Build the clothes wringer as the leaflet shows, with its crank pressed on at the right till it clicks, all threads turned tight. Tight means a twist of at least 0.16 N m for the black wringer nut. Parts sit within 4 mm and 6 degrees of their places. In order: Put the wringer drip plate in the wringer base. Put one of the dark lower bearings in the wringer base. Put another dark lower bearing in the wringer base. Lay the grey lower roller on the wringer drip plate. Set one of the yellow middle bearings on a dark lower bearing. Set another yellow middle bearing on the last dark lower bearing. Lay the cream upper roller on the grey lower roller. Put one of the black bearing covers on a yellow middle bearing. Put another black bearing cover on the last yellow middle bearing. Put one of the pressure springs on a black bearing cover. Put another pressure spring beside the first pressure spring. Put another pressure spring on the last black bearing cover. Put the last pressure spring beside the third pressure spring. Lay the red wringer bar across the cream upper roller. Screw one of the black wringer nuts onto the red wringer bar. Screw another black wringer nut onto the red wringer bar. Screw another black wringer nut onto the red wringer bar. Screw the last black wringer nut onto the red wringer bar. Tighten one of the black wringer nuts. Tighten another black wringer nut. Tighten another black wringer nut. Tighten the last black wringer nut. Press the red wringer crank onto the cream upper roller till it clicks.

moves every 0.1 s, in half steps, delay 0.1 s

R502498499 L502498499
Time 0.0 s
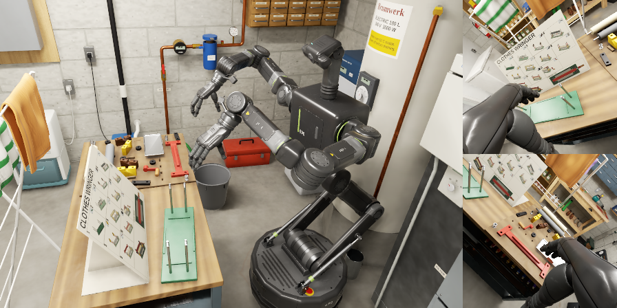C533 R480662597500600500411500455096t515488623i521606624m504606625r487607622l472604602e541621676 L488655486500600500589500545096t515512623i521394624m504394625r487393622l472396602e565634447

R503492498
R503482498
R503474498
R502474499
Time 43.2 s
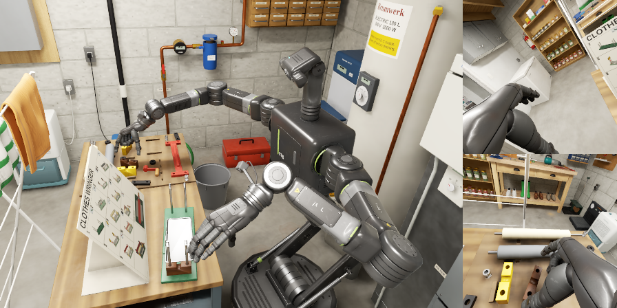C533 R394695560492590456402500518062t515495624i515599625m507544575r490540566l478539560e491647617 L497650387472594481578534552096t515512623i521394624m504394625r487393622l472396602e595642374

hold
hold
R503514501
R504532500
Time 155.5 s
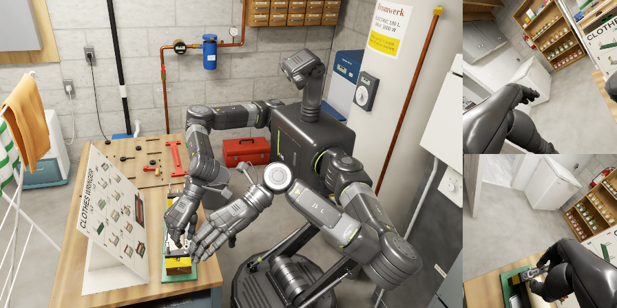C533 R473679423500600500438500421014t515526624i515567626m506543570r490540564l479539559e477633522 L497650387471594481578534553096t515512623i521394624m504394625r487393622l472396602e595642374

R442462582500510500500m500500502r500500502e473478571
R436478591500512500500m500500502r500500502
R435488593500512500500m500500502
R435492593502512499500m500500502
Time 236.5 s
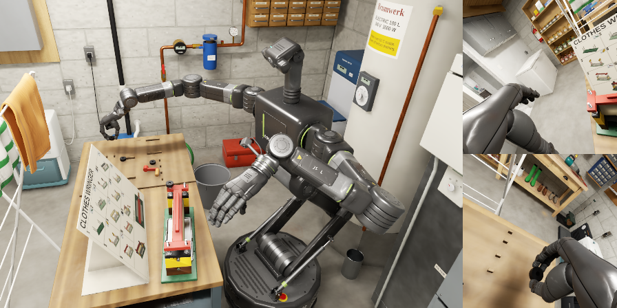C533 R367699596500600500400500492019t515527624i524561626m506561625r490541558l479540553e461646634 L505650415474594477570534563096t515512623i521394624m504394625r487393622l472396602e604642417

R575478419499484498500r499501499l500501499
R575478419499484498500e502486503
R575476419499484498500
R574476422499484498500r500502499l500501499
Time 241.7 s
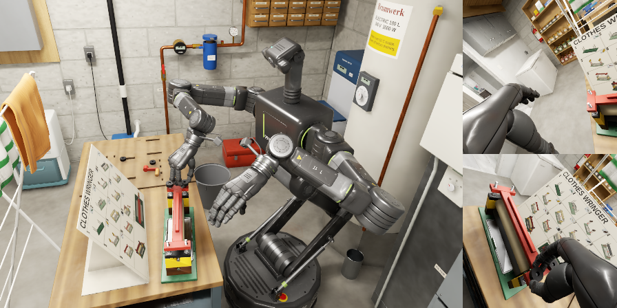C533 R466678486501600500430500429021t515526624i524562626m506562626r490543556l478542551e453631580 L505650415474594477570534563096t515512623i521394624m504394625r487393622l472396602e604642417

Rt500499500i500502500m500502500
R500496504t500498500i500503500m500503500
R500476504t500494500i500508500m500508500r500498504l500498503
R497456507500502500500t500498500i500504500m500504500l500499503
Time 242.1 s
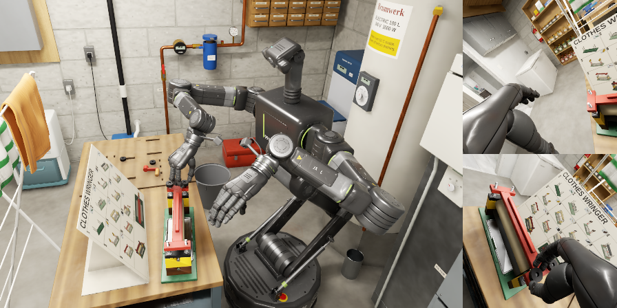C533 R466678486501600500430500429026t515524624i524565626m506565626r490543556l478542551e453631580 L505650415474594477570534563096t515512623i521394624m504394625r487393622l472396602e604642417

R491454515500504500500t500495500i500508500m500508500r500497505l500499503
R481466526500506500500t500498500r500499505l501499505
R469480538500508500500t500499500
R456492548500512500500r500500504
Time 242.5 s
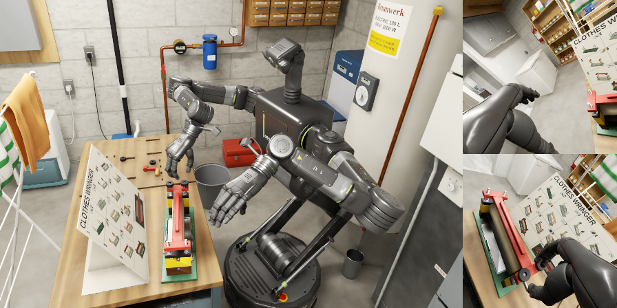C533 R464670489501600499428500431039t515519624i524573626m506573626r490540562l478540556e453628583 L505650415474594477570534563096t515512623i521394624m504394625r487393622l472396602e604642417

R442508563500516500500l501499502e496506547
R432520577500520500500r500500502l500500501e497510560
R426528583500520500500l500500501
R424530584500520500500r500500501l500500501
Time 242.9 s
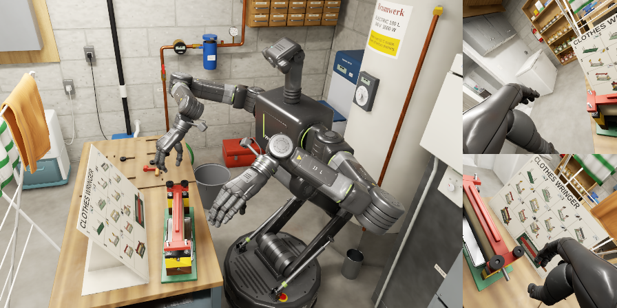C533 R451672502501600499420500440039t515520624i524574626m506574626r490540565l479539559e452629595 L505650415474594477570534563096t515512623i521394624m504394625r487393622l472396602e604642417

R424534584501522502500
R423530582501522502500
R424532584500522500500e510516550
R423530585500522500500
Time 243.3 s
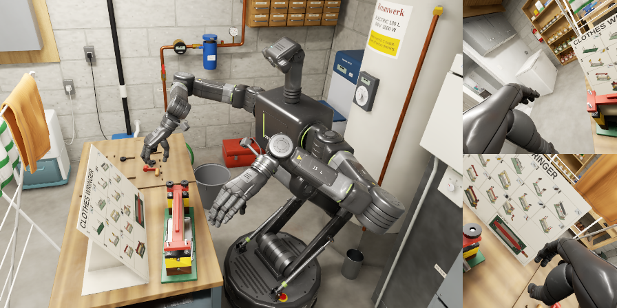C533 R433679521500600500411500455039t515520624i524574626m506574626r490540566l479539559e454635614 L505650415474594477570534563096t515512623i521394624m504394625r487393622l472396602e604642417

R424530584500520500500
R423530582500520500500
R422532583501522502500
R423530582501522502500e512510530
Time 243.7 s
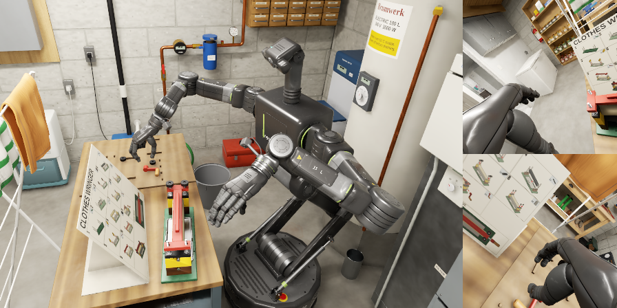C533 R417686538501600500405500469039t515520624i524574626m506574626r490540566l479539559e458640626 L505650415474594477570534563096t515512623i521394624m504394625r487393622l472396602e604642417

R426530583501522502500e511508526
R424530584500522500500e509510518
R424532584500522500500e507514515
R426532583500520500500e504512507
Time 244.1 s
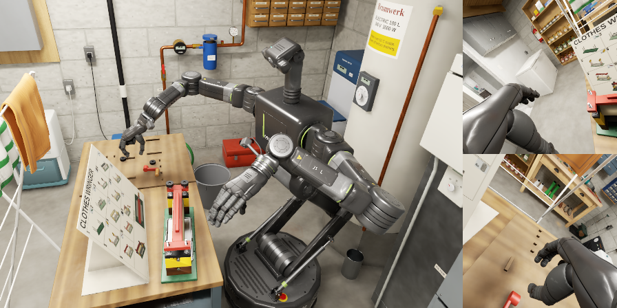C533 R403691552501600500402501482039t515520624i524574626m506574626r490540566l479539559e460641631 L505650415474594477570535563096t515512623i521394624m504394625r487393622l472396602e604642417

R427530580501520502500e501510502
R430524573499520503500e497506495
R446526561501516502500
R460514546498512501500
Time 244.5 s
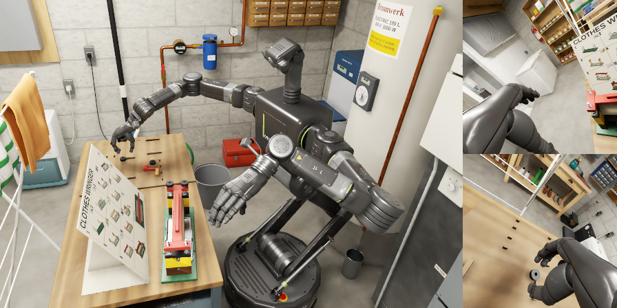C533 R388698568500600500400500496039t515520624i524574626m506574626r490540566l479539559e461643634 L505650415475594477570534563096t515512623i521394624m504394625r487393622l472396602e604642417

R481508526
hold
R501500502501500502500
hold
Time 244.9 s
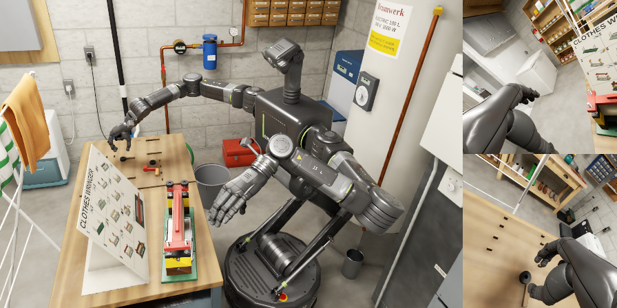C533 R384699572500600499400500500039t515520624i524574626m506574626r490540566l479539559e462644634 L505650415474594477570534563096t515512623i521394624m504394625r487393622l472396602e604642417

hold
R502518503
R502536503
R502546503
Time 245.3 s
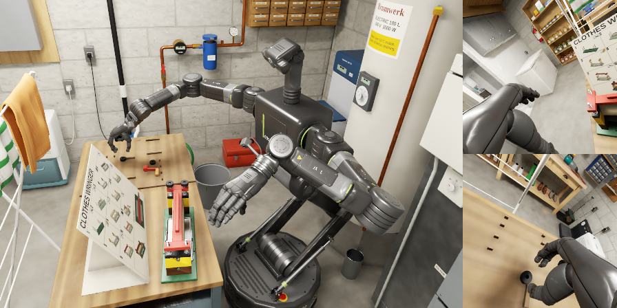C533 R384703572500600500400500500039t515520624i524574626m506574626r490540566l479539559e461645634 L505650415474594477570534563096t515512623i521394624m504394625r487393622l472396602e604642417

R501544502t500503500i500495499m500496499
R501540502t500505500i500493499m500494499
R500530504t500505500i500494500
R499518503t500504500i500496500m500495500
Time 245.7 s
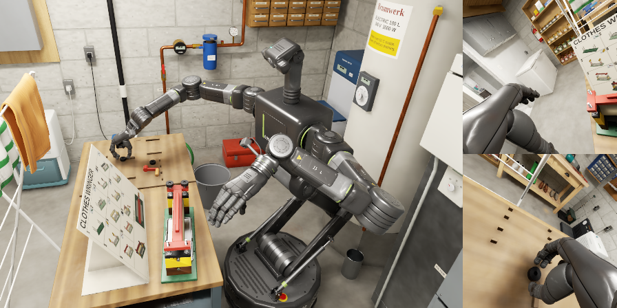C533 R384710572500600500400500500031t515523624i524569625m506570625r490540566l479539559e461648633 L505650415474594477570534563096t515512623i521394624m504394625r487393622l472396602e604642417

R501508502t500504500i500496500m500496500
Rt500504500i500495500m500496500
Rt500504500i500495500m500496500
Rt500499500i500495500m500496500
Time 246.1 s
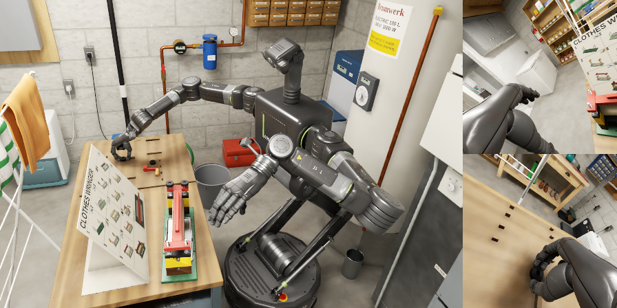C533 R384712572500600500400500500022t515527625i524564625m506565625r490540566l479539559e461648633 L505650415474594477570534563096t515512623i521394624m504394625r487393622l472396602e604642417

Rt500503500i500499500m500499500
Rt501510498i499497499m500498499r500500498l500500499
Rt502518495i498494497m500495497r500500497l501500497
Rt502518494i498492497m500493497
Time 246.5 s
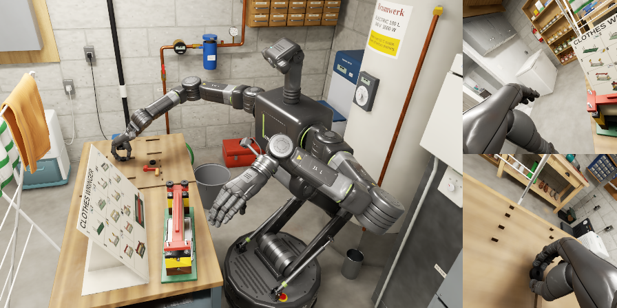C533 R384712572500600500400500500020t515529624i524563626m506564625r490540564l479539558e461648633 L505650415474594477570534563096t515512623i521394624m504394625r487393622l472396602e604642417

Rt501518495i499490497m499491497r500500497
Rt501516495i499489497r500500497l501500498
R501488502l500500498
R503466501t501517495m500492497r500500497l500500498
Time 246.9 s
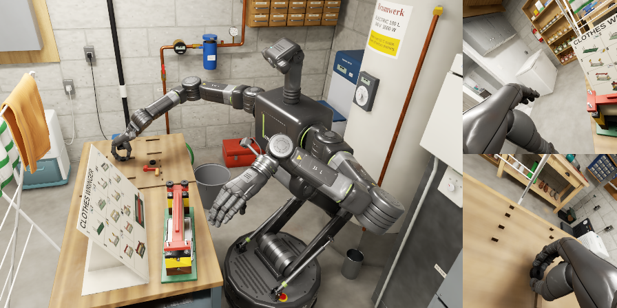C533 R384712572500600500400500500018t515529624i524562625m506563625r490540562l479539556e461648633 L505650415474594477570534563096t515512623i521394624m504394625r487393622l472396602e604642417

R512448488500498500500l500500498e495478491
R529444466500494500500i498491497r500501497l500501498
R546448441500490500500
R558456427500490500500
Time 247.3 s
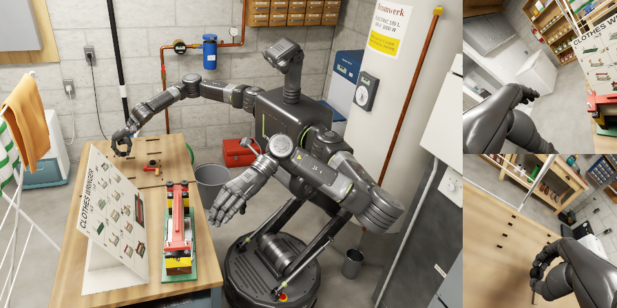C533 R388702567499600500400499497019t515529624i524562625m506563625r490540559l479540553e461645633 L505650415474594477570534563096t515512623i521394624m504394625r487393622l472396602e604642417

R562464420499488498500r500501498l500501498
R564466417499488498500e479484459
R566464415500488500500e478482452
R565464418500488500500r499501499l500501499e477480444
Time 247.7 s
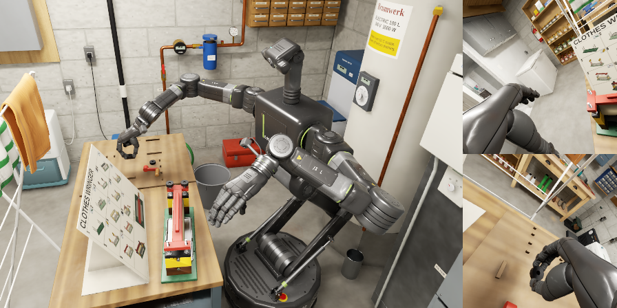C533 R401694550500600500401500489019t515529624i524562625m506563625r490541556l478541551e459643628 L505650415475594477570534563096t515512623i521394624m504394625r487393622l472396602e604642417

R563464419500488500500
R563466419499486498500
R565466418499486498500
R565464418500488500500
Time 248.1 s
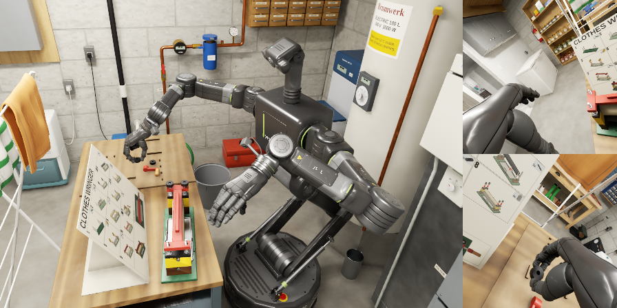C533 R414687532500600500402500480019t515529624i524562625m506563625r490542556l478542551e455639619 L505650415474594477570534563096t515512623i521394624m504394625r487393622l472396602e604642417

R565464418500488500500e483478419
R563466419500488500500e488472418
R563464419499488498500
R565464418499488498500
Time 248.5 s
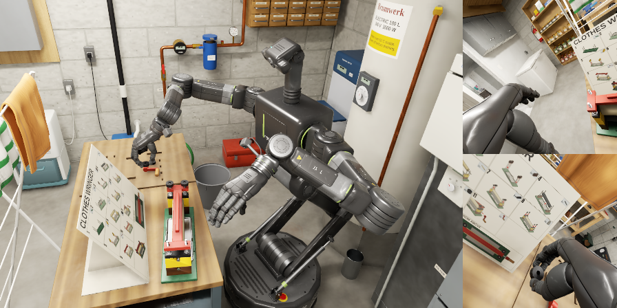C533 R427679515499600500404499471019t515529624i524562625m506563625r490542556l478542551e452635606 L505650415474594477570534563096t515512623i521394624m504394625r487393622l472396602e604642417

R565464418499488498500
R563466419500488500500
R559468424500488500500e509478408
R556470431498488501500e513478414
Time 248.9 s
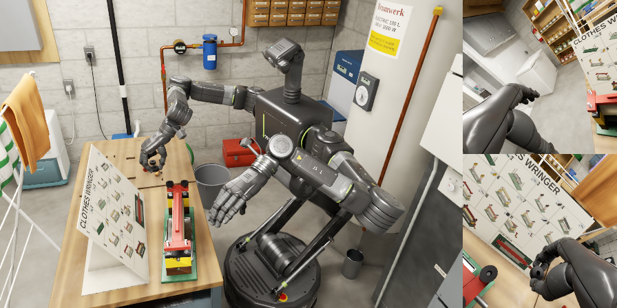C533 R440672497500600500407500463019t515529624i524562625m506563625r490542556l478542551e452631589 L505650415474594477570534563096t515512623i521394624m504394625r487393622l472396602e604642417

R546476444498490501500e515482428
R534482460
R529492463500494500500
R537498454498492501500
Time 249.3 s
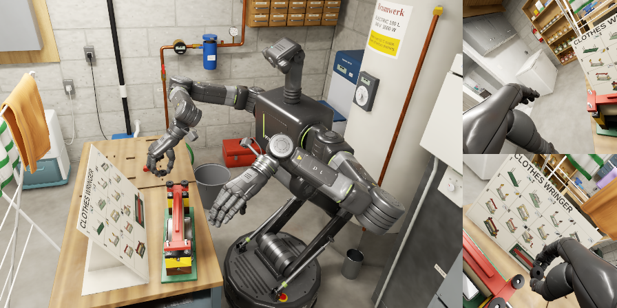C533 R449668486500600500409500458019t515529624i524562625m506563625r490542556l478542551e454627577 L505650415474594477570534563096t515512623i521394624m504394625r487393622l472396602e604642417

R550504437498490501500
R561508423499488498500e530502411
R565510418500488500500e539498406
R566510420498488501500
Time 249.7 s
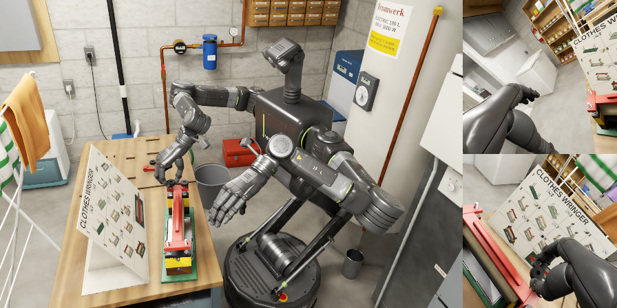C533 R459669472500600500413500451019t515529624i524562625m506563625r490542556l478542551e458627565 L505650415474594477570534563096t515512623i521394624m504394625r487393622l472396602e604642417

R557508432498490501500
R541506449499492498500
R526504470
R512502488498498501500
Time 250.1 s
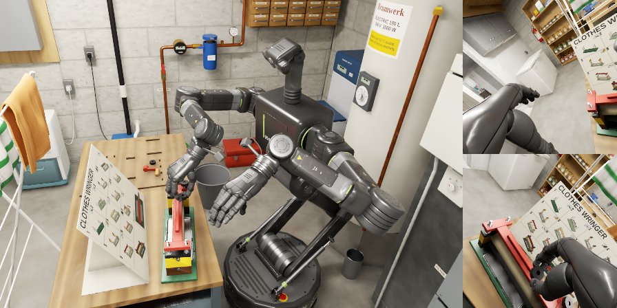C533 R470671458500600500416500446019t515529624i524562625m506563625r490542556l478542551e465627550 L505650415474594477570534563096t515512623i521394624m504394625r487393622l472396602e603642416

R503498501
hold
hold
hold
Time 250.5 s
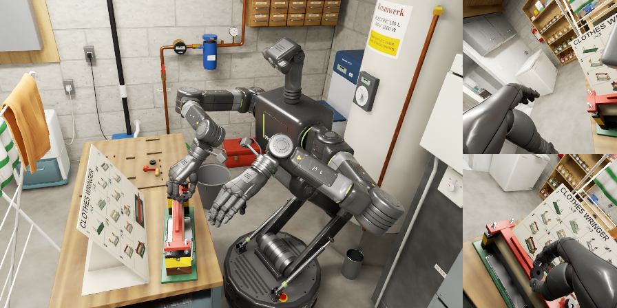C533 R470671457499600500416499445019t515529624i524562625m506563625r490542556l478542551e466627549 L505650415474594477570534563096t515512623i521394624m504394625r487393622l472396602e603642416

B500504497
B501511492
B502520486
B502528481
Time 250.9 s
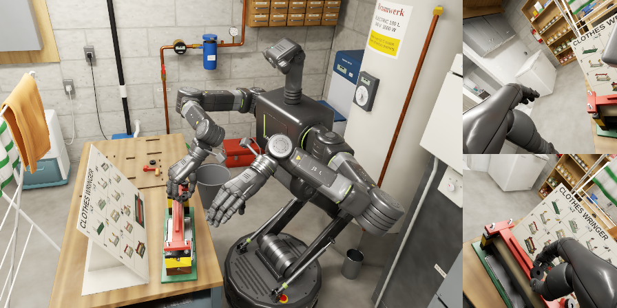C533 R470671457499600499416499446019t515529624i524562625m506563625r490542556l478542551e467627548 L504650414474594477571535562096t515512623i521394624m504394625r487393622l472396602e603642414

B503536477
B503541472
B504547467
R497504495502500499500 B505552464
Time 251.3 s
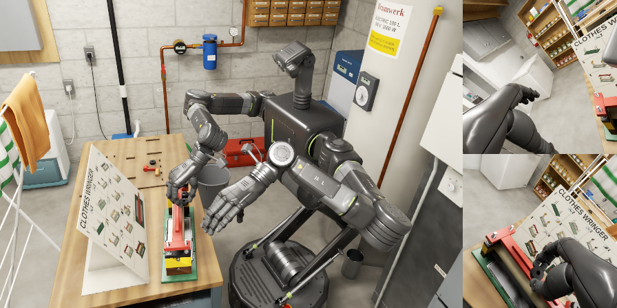C533 R471671450499600499412499453019t515529624i524562625m506563625r490542556l478542551e474628541 L502649405472594479575535556096t515512623i521394624m504394625r487393622l472396602e601642400

B506557462
B506559460
B506559459
B506559459
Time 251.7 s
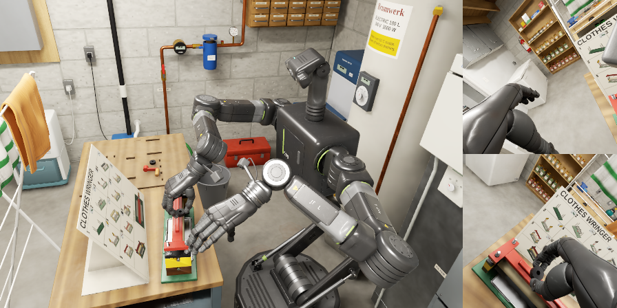C533 R469671439500600500407500463019t515529624i524562625m506563625r490542556l478542551e483628529 L495650390470594483581534548096t515512623i521394624m504394625r487393622l472396602e593642375

B506558460
B505556461
B505553463
B505549467
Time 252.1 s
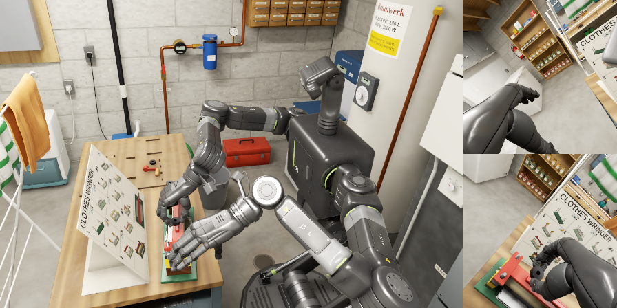C533 R467671429500600500403500475019t515529624i524562625m506563625r490542556l478542551e491628517 L487650378468594486586534537096t515512623i521394624m504394625r487393622l472396602e582642351

B504544471
R500498504 B503537475
B502529479
B502522485
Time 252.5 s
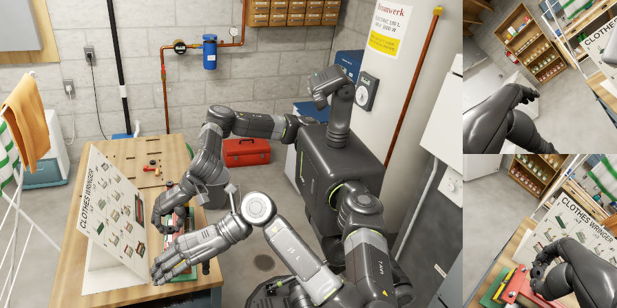C533 R465671421500600500401500483019t515529624i524562625m506563625r490542556l478542551e496628507 L480650369467594489589534530096t515512623i521394624m504394625r487393622l472396602e572642333

B501514490
B500506496
hold
hold
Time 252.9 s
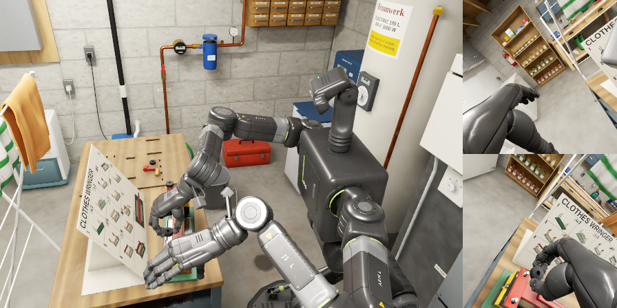C533 R464671420500600500401500485019t515529624i524562625m506563625r490542556l478542551e498628504 L478650367467594490590534528096t515512623i521394624m504394625r487393622l472396602e567642327

Rt501517495m500491496r500501500
hold
hold
hold
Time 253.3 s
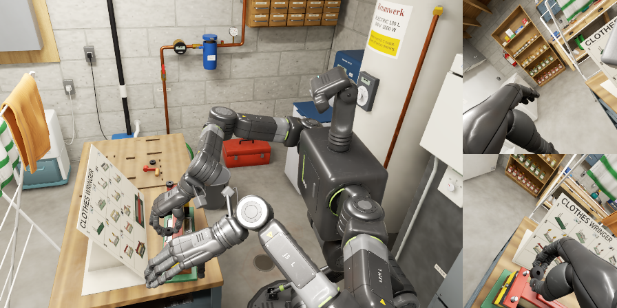C533 R464671420500600500401500485019t515529624i524562625m506563625r490543556l478542551e498628503 L478650367467594490590534528096t515512623i521394624m504394625r487393622l472396602e568642327

hold
hold
R497496511500502500500
R493496519
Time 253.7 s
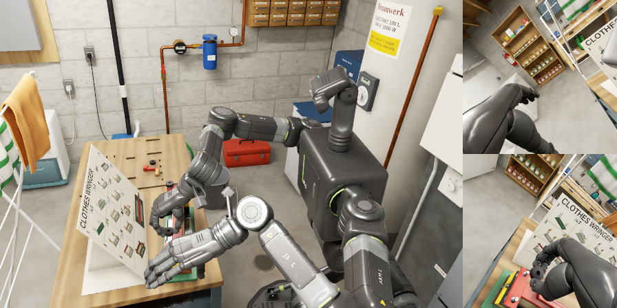C533 R464671420500600500401500485019t515529624i524562625m506563625r490543556l478542551e498628503 L478650367467594490590534528096t515512623i521394624m504394625r487393622l472396602e568642327

R493496516500502500500
hold
hold
L503498501
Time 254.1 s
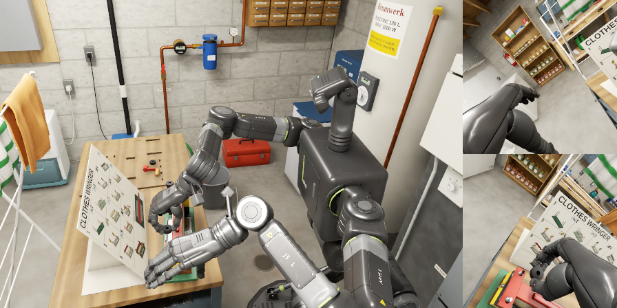C533 R463671422500600500401500486019t515529624i524562625m506563625r490543556l478542551e498628505 L478650367467594490590534528096t515512623i521394624m504394625r487393622l472396602e568642327

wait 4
R501496502
hold
hold
hold
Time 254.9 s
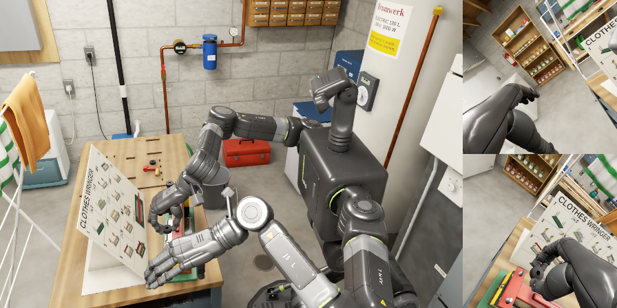C533 R462671422500600500401500487019t515529624i524562625m506563625r490543556l478542551e498628505 L478650367467594490590534528096t515512623i521394624m504394625r487393622l472396602e568642327

R503506489
R504516476
R505520478
R503518489498500501500
R502516499
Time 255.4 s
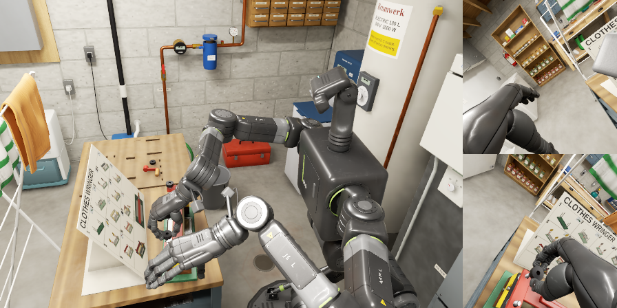C533 R463674418500600500401500487019t515529624i524562625m506563625r490543556l478542551e498629501 L478650367467594490590534528096t515512623i521394624m504394625r487393622l472396602e568642327

R502514503
R502514503
R501512502
R503506501
